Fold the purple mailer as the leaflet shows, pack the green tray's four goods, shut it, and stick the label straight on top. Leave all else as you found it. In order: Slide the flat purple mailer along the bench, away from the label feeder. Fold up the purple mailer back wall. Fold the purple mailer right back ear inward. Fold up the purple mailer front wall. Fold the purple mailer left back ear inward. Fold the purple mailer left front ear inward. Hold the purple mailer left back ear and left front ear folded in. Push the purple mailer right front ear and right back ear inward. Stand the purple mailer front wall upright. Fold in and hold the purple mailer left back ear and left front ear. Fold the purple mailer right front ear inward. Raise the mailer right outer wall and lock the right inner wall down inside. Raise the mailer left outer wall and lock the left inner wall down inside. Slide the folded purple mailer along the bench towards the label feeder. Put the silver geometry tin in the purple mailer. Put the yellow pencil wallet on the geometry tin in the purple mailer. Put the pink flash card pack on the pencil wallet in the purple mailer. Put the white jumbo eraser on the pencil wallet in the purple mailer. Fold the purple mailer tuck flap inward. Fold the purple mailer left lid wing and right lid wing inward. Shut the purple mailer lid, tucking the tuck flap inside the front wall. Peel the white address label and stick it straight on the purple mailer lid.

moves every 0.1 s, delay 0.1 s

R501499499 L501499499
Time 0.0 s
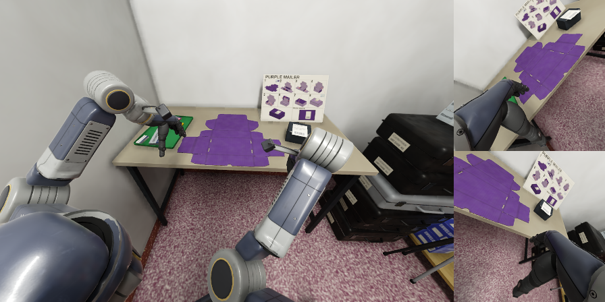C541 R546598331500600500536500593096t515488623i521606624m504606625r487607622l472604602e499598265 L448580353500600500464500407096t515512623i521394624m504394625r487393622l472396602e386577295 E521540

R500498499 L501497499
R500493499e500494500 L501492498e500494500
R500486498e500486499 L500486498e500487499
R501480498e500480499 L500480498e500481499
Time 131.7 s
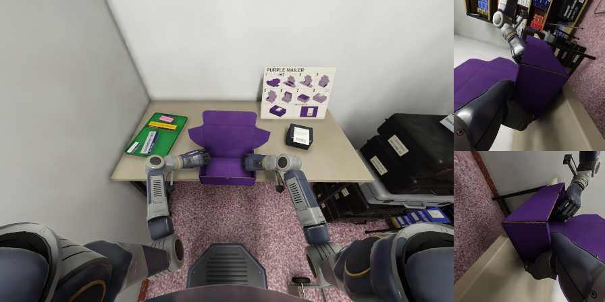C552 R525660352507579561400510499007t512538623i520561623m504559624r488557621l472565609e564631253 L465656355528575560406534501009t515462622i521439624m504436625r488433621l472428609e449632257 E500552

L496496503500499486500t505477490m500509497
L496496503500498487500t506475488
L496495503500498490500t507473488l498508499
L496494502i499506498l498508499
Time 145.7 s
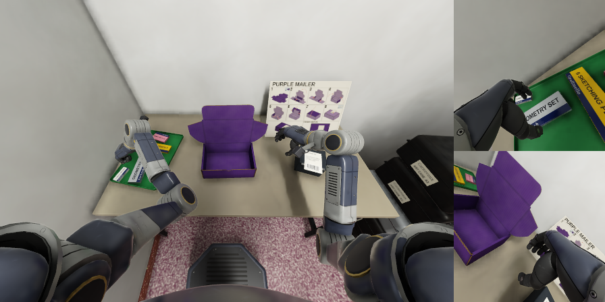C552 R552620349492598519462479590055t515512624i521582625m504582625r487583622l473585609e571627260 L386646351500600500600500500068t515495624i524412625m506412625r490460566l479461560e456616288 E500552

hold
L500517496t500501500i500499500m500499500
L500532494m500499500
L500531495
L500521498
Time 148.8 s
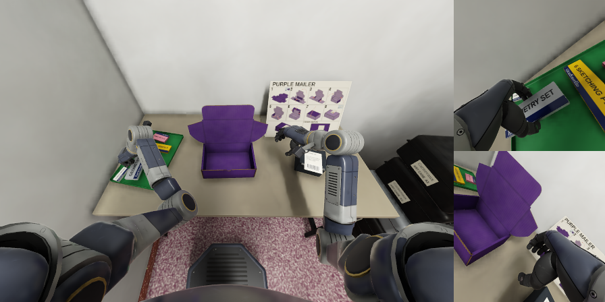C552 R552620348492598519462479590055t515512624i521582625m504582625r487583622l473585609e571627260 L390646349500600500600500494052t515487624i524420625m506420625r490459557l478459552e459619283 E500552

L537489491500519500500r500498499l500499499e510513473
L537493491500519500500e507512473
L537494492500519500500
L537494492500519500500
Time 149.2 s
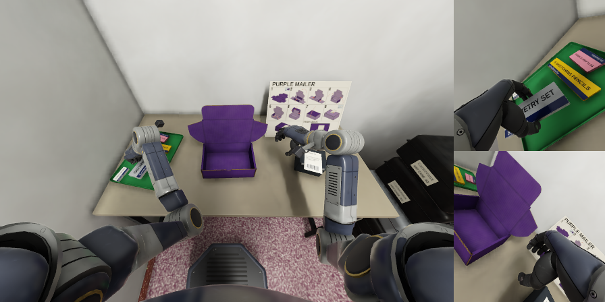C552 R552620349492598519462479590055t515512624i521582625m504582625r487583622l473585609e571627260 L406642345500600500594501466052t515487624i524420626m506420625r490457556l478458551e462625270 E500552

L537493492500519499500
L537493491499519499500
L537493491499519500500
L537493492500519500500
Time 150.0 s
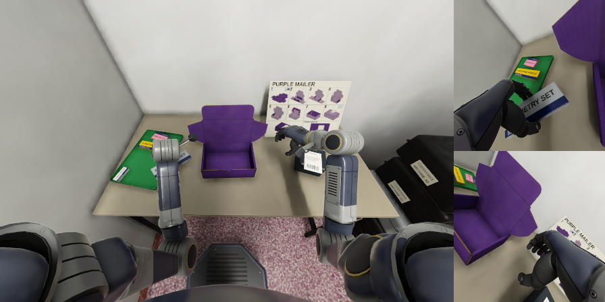C552 R552620349492598519462479590055t515512624i521582625m504582625r487583622l473585609e571627260 L439636339500600500559500420052t515487624i524420626m506420625r490457556l478458551e458631254 E500552

L544497497500519500500
L547499499500519499500
L548499501500519499500
L549499502500519500500e511497502
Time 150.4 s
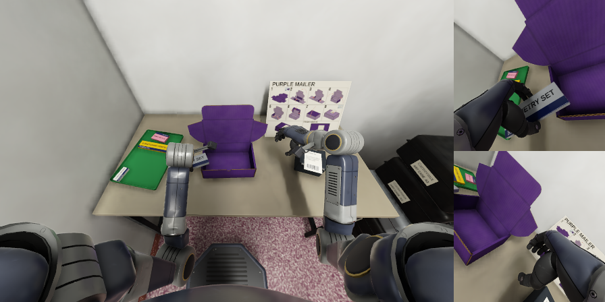C552 R552620349492598519462479590055t515512624i521582625m504582625r487583622l473585609e571627260 L459636338500600500534500406052t515487624i524420626m506420625r490457556l478458551e458631252 E500552

L550500503500519500500
L551501505500518499500
L549502514500513499500
L546506523500508500500
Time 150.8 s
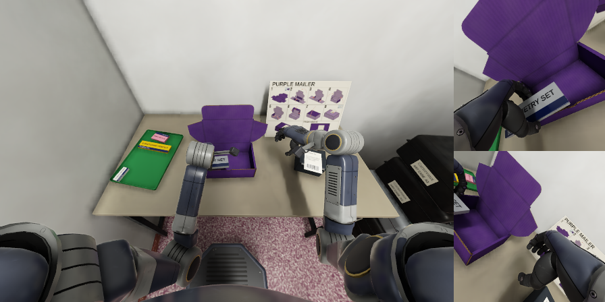C552 R552620349492598519462479590055t515512624i521582625m504582625r487583622l473585609e571627260 L481636341500600500507500400052t515487624i524421626m506420625r490457556l478458551e465629255 E500552

L536517528500504500500
L524529529t502490499
L511542521
L501547511
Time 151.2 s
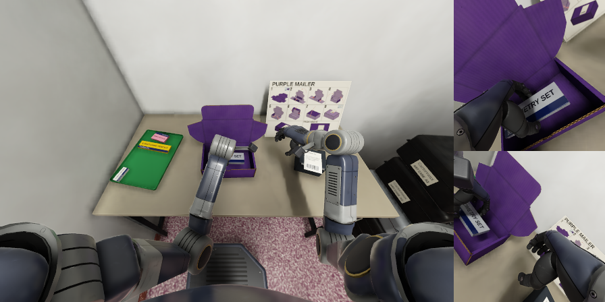C552 R552620349492598519462479590055t515512624i521582625m504582625r487583622l473585609e571627260 L495646353499600499502499400052t515487624i524420626m506420625r490457556l478458551e469626260 E500552

L496537503
L496521500
L498509499
L499504499t500492499i500505499m500504499
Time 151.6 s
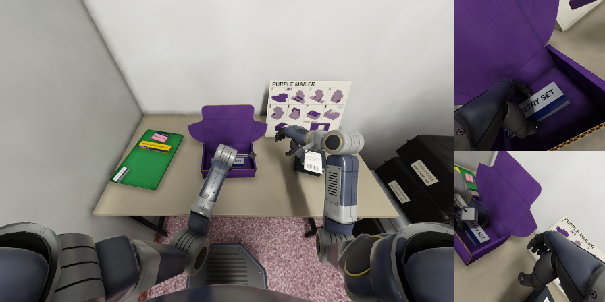C552 R552620349492598519462479590055t515512624i521582625m504582625r487583622l473585609e571627260 L496659355500600500502500400052t516487624i524420626m506420625r490457556l478458551e467628258 E500552

L499501499t500497500i500502500m500501500
Lt500501500i500499500m500499500
Lt500502500i500497500m500498500
Lt500503500i500496500m500496500
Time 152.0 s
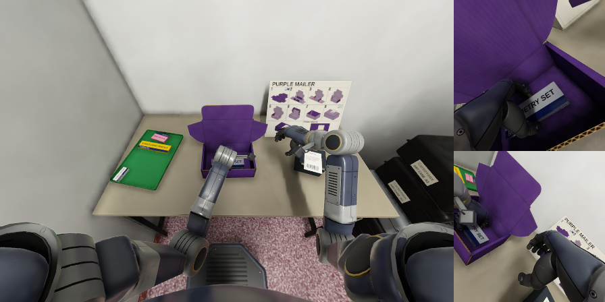C552 R552620349492598519462479590055t515512624i521582625m504582625r487583622l473585609e571627260 L495660355500600500502500400055t516489624i524420626m506419625r490457556l478458551e466628258 E500552

Lt500504500i500496500m500496500
Lt500504500i500495500m500495500r500502504l501502502
Lr500501503l500501503
Lr500502506l501502505
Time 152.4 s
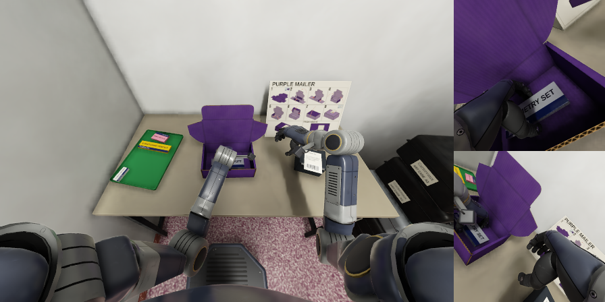C552 R552620349492598519462479590055t515512624i521582625m504582625r487583622l473585609e571627260 L495660355500600500502500400064t516493624i524414626m506414625r490458558l478459552e466628258 E500552

Lr500500504
Lr500500504l500500502
Lr500500502l500500502
Lr500500502
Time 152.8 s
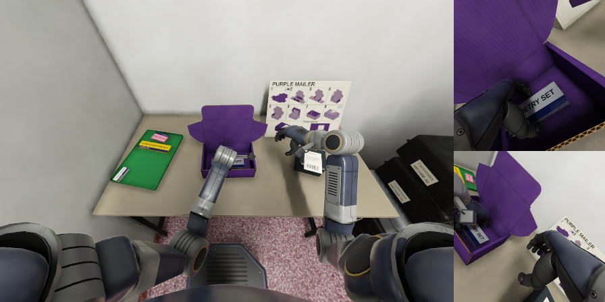C552 R552620349492598519462479590055t515512624i521582625m504582625r487583622l473585609e571627260 L495660355500600500502500400066t516494624i524413625m506413625r490459564l478460557e466628258 E500552

Lr500500502l500500502
hold
L499496499r500501501l501500501
L499477499r500501501e508496503
L499457497e513493507
L495450491e511494506
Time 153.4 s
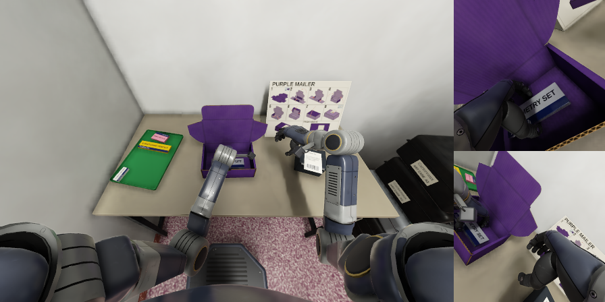C552 R552620349492598519462479590055t515512624i521582625m504582625r487583622l473585609e571627260 L495653355500600500502500400066t516494624i524413625m506413625r490460566l479460559e469626259 E500552

L489454483
L476469475
L464484469
R498499499500500500500 L455494471
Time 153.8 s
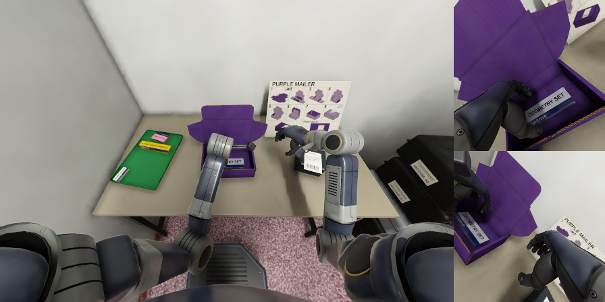C552 R552620349492598519462479590055t515512624i521582625m504582625r487583622l473585609e571627260 L488637346500600500502500400066t516494624i524413625m506413625r490460566l479460559e466628256 E500552

L450497477
L447500486
L446501495
L447503504500501500500
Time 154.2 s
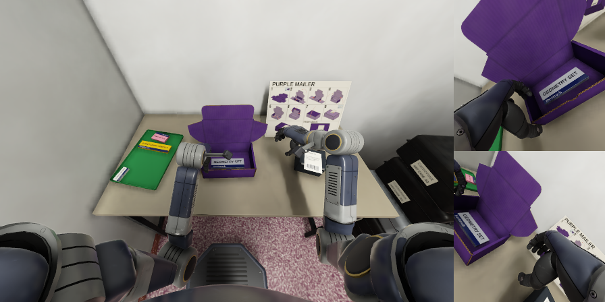C552 R552620349492598519462479590055t515512624i521582625m504582625r487583622l473585609e571627260 L467636339500600500502500400066t516494624i524413625m506413625r490460566l479460559e456632252 E500552

L449504512500502500500t499499500m500501500
L452505521500504500500i500501500e508494522
L454506527500505500500i499500500
L456507529500505500500t500495500i499503500m500502500r500500499
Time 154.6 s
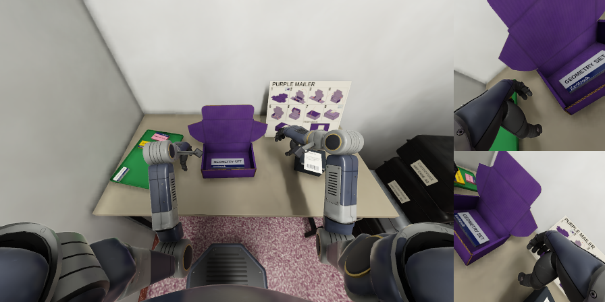C552 R552620349492598519462479590055t515512624i521582625m504582625r487583622l473585609e571627260 L445638346500600500498500400065t515493624i524413625m506414625r490460566l479460559e458630260 E500552

L456506529501505500500t500499500i499500500m500501500r499500500
L456506529501505501500i500501500r500500501
L456506528501505501500r500500501
L456506529501505500500
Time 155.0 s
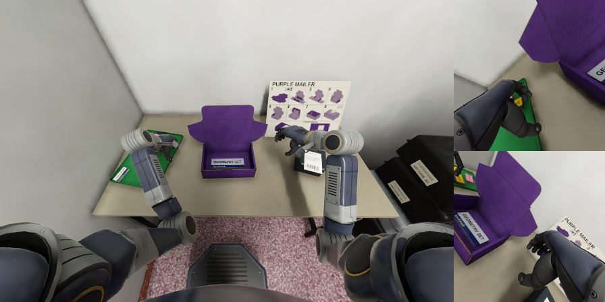C552 R552620349492598519462479590055t515512624i521582625m504582625r487583622l473585609e571627260 L426641359500600500490500401062t515492624i523414625m506415625r490460566l479460559e455624277 E500552

L457506529500505500500t500499500
L457506529500504501500t500499500
L456506529501504501500
L456506529501505501500i500501500
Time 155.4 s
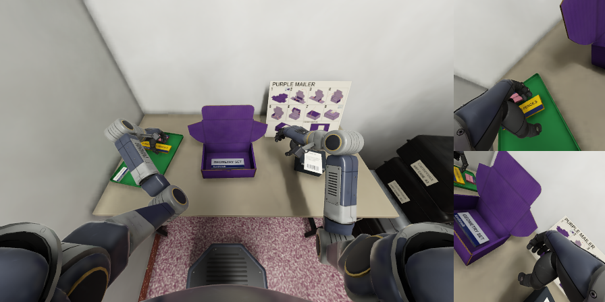C552 R552620349492598519462479590055t515512624i521582625m504582625r487583622l473585609e571627259 L407644372501600499483499401062t515491624i523414625m506415625r490460567l479460559e444614292 E500552

L460506526501505501500
L476503516
L492501505
hold
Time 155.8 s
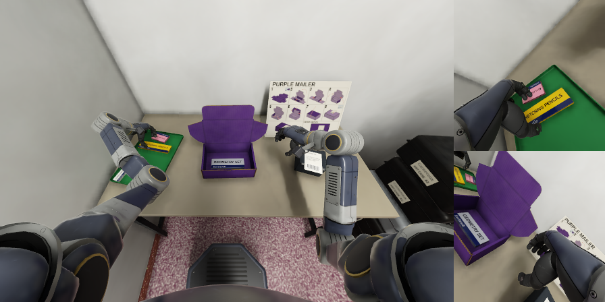C552 R552620348492598519462479590055t515512624i521582625m504582625r487583622l473585609e572627259 L393646381500600500477500403061t515491624i523415625m506415625r490460567l479460559e434606299 E500552

hold
L502499499500500500500
hold
L501509499t500497500i500501500m500501500r500500499e502499501
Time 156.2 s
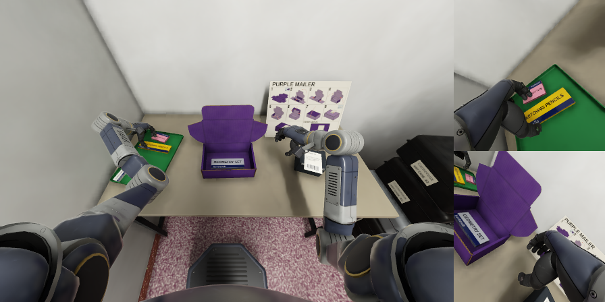C552 R552620348492598519462479590055t515512624i521582625m504582625r487583622l473585609e571627260 L393646381500600500477500403061t515491624i523415625m506415625r490460567l479460559e434607299 E500552

L502525499t500494500i500503500m500503500r500500497l500500498e502503498
L502531499t501500500i500501500m500501500r500500499l500500501
L501525499t500502500r500500501
L500516499i500499500l500500501
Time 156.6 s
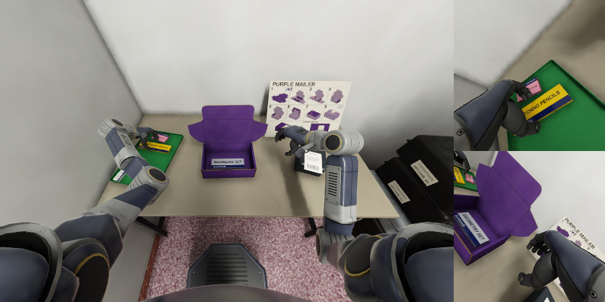C552 R552620348492598519462479590055t515512624i521582625m504582625r487583622l473585609e571627259 L394656381500600500477500403057t515488625i523417625m506416625r490460565l479461559e434608298 E500552

L500509499
L500504499
hold
hold
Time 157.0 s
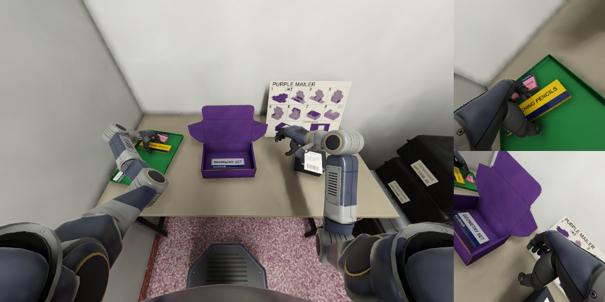C552 R552620348492598519462479590055t515512624i521582625m504582625r487583622l473585609e571627260 L394660381500600500478500403059t515490625i523416625m506416625r490460566l478461559e434609297 E500552

L501500499t500496500i500504500m500504500
Lt500495500i500505500m500505500
hold
Lt500496500i500505500m500505500
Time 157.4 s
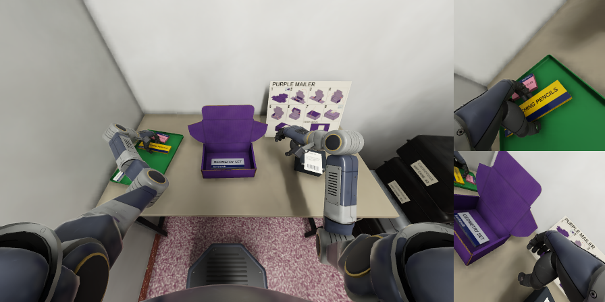C552 R552620349492598519462479590055t515512624i521582625m504582625r487583622l473585609e571627260 L394660381500600500478500403052t515487625i523420625m506420625r490460566l478461559e434609297 E500552

Lt500496500i500505500m500505500
Lt500496500i500505500m500505500
Lt500501500i500505500m500499500
Lt500496500i500501500m500501500r500500499
Lt500493499i500502499m500502499r500500497l501500498
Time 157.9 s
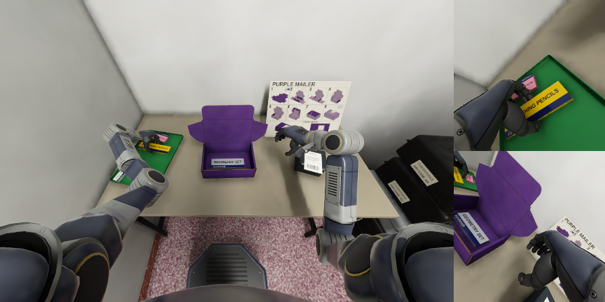C552 R552620349492598519462479590055t515512624i521582625m504582625r487583622l473585609e571627260 L394660381500600500478500403048t515487625i524424626m506423625r490460566l478461559e434609297 E500552

hold
Lt501493499i500503499m500503499r500500497l501500497
Lm500504500r500500497
Lr500500497l500500498
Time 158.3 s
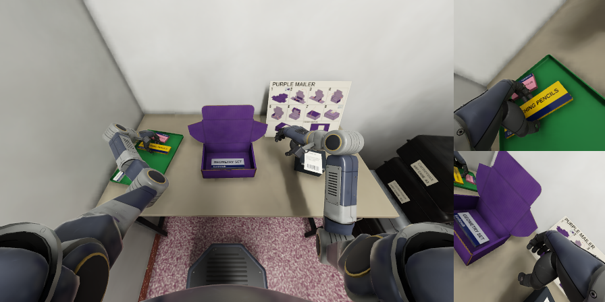C552 R552620349492598519462479590055t515512624i521582625m504582625r487583622l473585609e571627260 L394660381500600500478500403046t515485624i524424625m506423625r490460563l479460557e434609297 E500552

L500499499
L500494499r500499498l500499498
L501486498
L504469496
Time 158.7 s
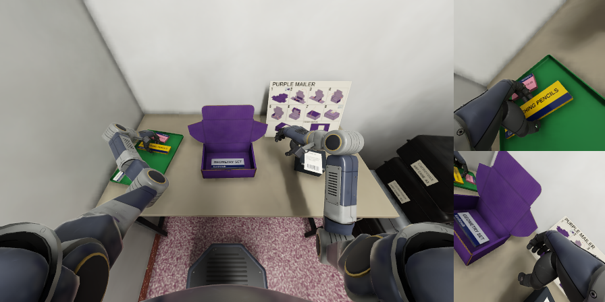C552 R552620348492598519462479590055t515512624i521582625m504582625r487583622l473585609e571627259 L394659381500600500477500403046t515485624i524424625m507424626r490460560l479460554e434609297 E500552

L510456491500499500500
L522463480500497500500
L535479469500495500500
L541488464500494500500e535525471
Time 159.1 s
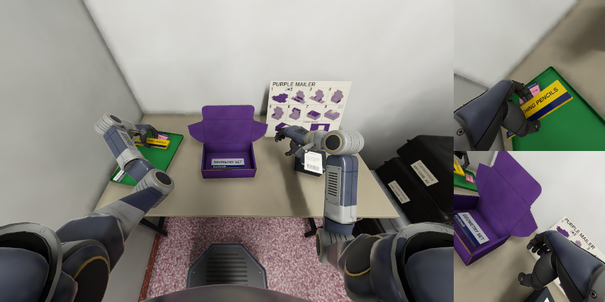C552 R552620348492598519462479590055t515512624i521582625m504582625r487583622l473585609e571627259 L401644375500600500481500402046t515485624i524424625m507424626r490459559l479459554e444614293 E500552

L542491463499494499500
L542492463499494499500
L542493463499494500500
L541492463499494500500
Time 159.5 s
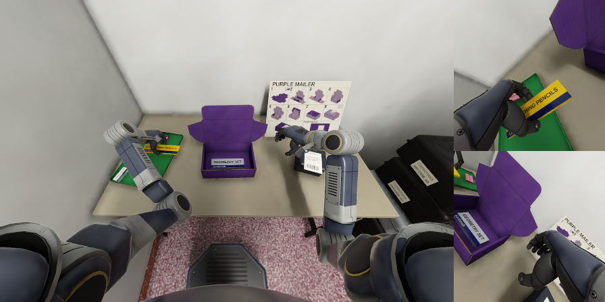C552 R552620348492598519462479590055t515512624i521582625m504582625r487583622l473585609e571627260 L419640359500600500490500401046t515485624i524424625m507424626r490459559l479459554e455624276 E500552

L541492464500494499500
L542493464500494499500
L543493466499495499500
L547495474499496500500
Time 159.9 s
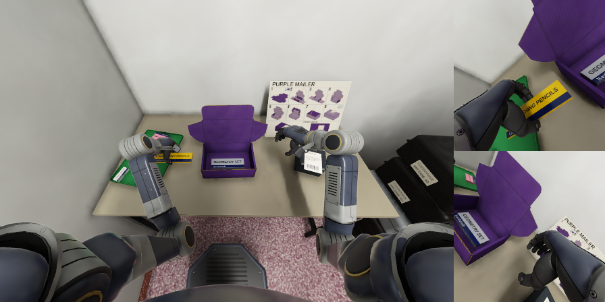C552 R552620349492598519462479590055t515512624i521582625m504582625r487583622l473585609e571627260 L437637344500600501498501400046t515485624i524424625m507424626r490459559l479459554e456631258 E500552

L551497483499497500500
L554499492e506501490
L555500499e512498498
L556500502e515497502
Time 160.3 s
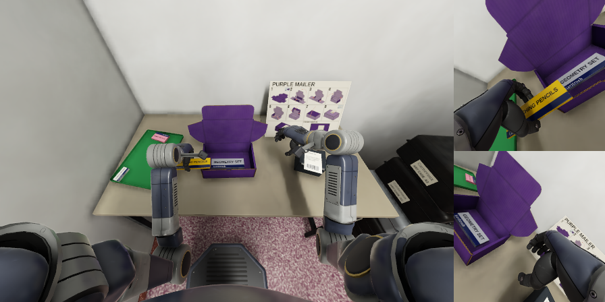C552 R552620349492598519462479590055t515512624i521582625m504582625r487583622l473585609e571627260 L460636339500600500502500400046t515485624i524424625m507424626r490459559l479459554e457631252 E500552

L555500504e517495505
L553502510e521493509
L549504517e524490513
L542511525
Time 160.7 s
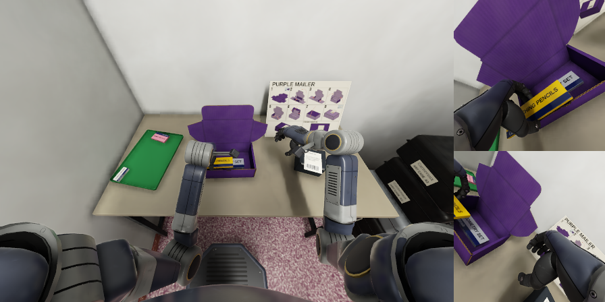C552 R552620349492598519462479590055t515512624i521582625m504582625r487583622l473585609e571627260 L484637342500600500502500400046t515485624i524424625m507424626r490459559l479459554e466628256 E500552

L533519530
L518534526
L505543517
L497535507
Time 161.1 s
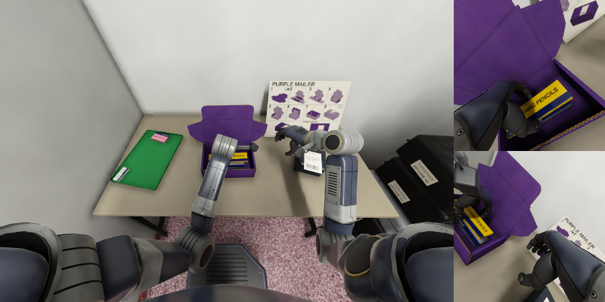C552 R551620349492598519462479590055t515512624i521582625m504582625r487583622l473585609e571627260 L496648353499600499502499400046t515485624i524424625m507424626r490459559l479459554e469626260 E500552

L496520501
L497510499
L499505499t499495500i500502500m500503499r500499499
Lt500498500i500501500m500501500r500499500
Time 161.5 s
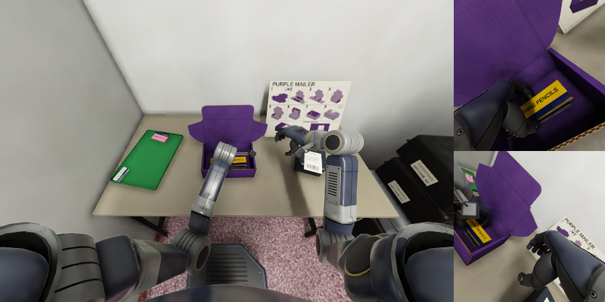C552 R552620349492598519462479590055t515512624i521582625m504582625r487583622l473585609e571627260 L495656355500600499502499400046t515485624i524424625m507424626r490459559l479459554e468627259 E500552

L499500499t500501500i500499500m500499500r500501500
Lt500502500i500498500m500498500r500501500
Lt500503500i500496500m500496500
Lt500504500i500495500m500495500
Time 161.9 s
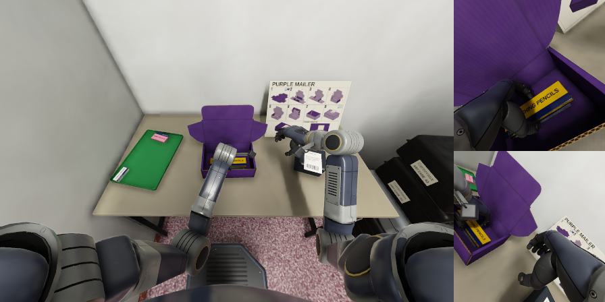C552 R552620349492598519462479590055t515512624i521582625m504582625r487583622l473585609e571627260 L496657355500600500502500400050t515487625i524422625m507422626r490460559l479459554e468627259 E500552

Li500495500m500494500r500500502l500501502
Ll500502503
hold
Lr500500502l501501503
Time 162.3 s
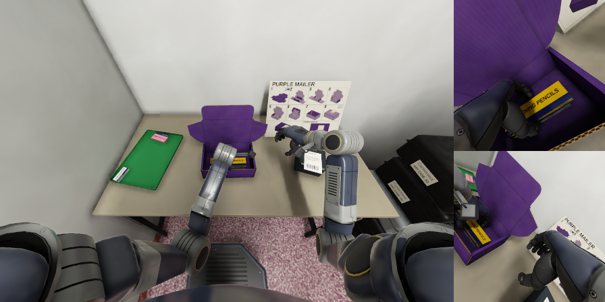C552 R552620349492598519462479590055t515512624i521582625m504582625r487583622l473585609e571627260 L495657355500600500502500400059t515490625i524417625m507416626r491460561l478461556e468627259 E500552

hold
Lr500500502
Lr500500502l500500501
hold
Lr499500502l500499501
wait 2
L498499499r500500501
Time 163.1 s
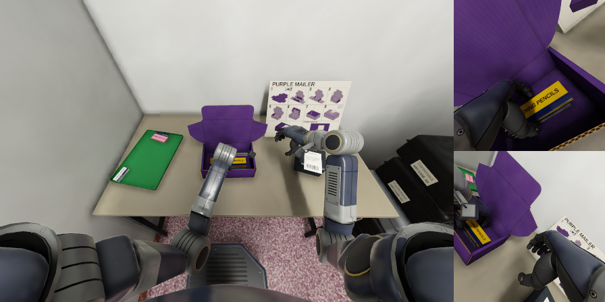C552 R552620349492598519462479590055t515512624i521582625m504582625r487583622l473585609e571627260 L495657355500600500502500400060t515491624i524417625m507416626r490460565l479461559e468627259 E500552

hold
hold
hold
L499477498
L497455495
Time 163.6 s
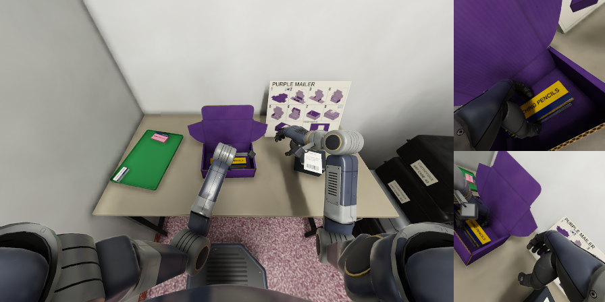C552 R552620349492598519462479590055t515512624i521582625m504582625r487583622l473585609e571627260 L495656355500600499502499400060t515491624i524417625m507416626r490460566l479461560e468627259 E500552

L490452486
L480463476e499502494
R499499499 L468478470500500500500e489508485
L459490469
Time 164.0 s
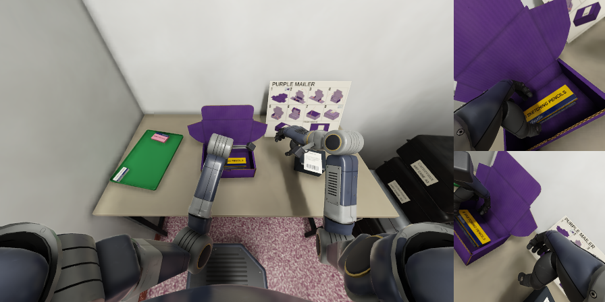C552 R552620349492598519462479590055t515512624i521582625m504582625r487583622l473585609e571627260 L489637348500600500502500400060t515491624i524417625m507416626r490460566l479461560e467628257 E500552

L452497475
L448499483
L447501493
L447502502500501501500t500499500m500501500
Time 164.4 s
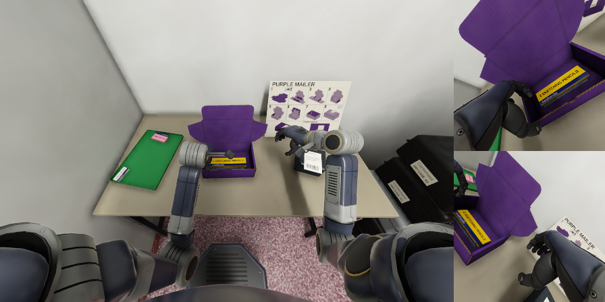C552 R552620349492598519462479590055t515512624i521582625m504582625r487583622l473585609e571627260 L469636339500600500502500400060t515491624i524417625m507416626r490460566l479461560e457632251 E500552

L451503514501503502500
L455504525502505503500i500501501
L460505533502506504500
L463505537503507504500i500501500
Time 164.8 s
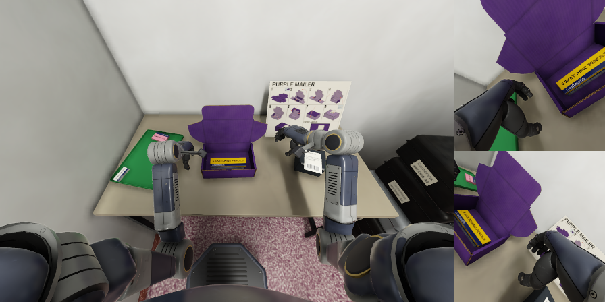C552 R552620349492598519462479590055t515512624i521582625m504582625r487583622l473585609e571627260 L448638347497600502496502400059t515490624i524417626m507416626r490460566l479461560e458630260 E500552

L465505538503507504500t500499500m500501500
L464505538503507505500e501487536
L464505538504507505500t500494500i500502500m500503500r500500499l500500499e497485536
L465506538504507505500t500499500i500501500m500501500r500499500l500501500
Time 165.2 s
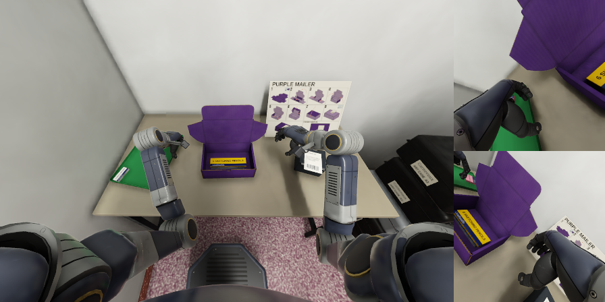C552 R552620349492598519462479590055t515512624i521582625m504582625r487583622l473585609e571627260 L432640364491599506485504401057t515489625i524418625m507417626r490460566l479461559e458624275 E500552

L465506538504507505500r500499500l500500501
L465505538503507505500t500501500r500500501l500500501
L465505538503507504500
L465505539504507504500t500499500i500501500m500501500
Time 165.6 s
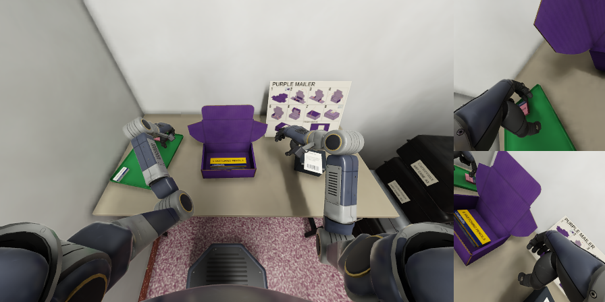C552 R552620349492598519462479590055t515512624i521582625m504582625r487583622l473585609e571627260 L416643381486598511475507403054t515488625i524419625m507418626r490460566l478461560e450616290 E500552

L465505539504507505500
L468505535503507505500
L481503521502505503500
L494500507
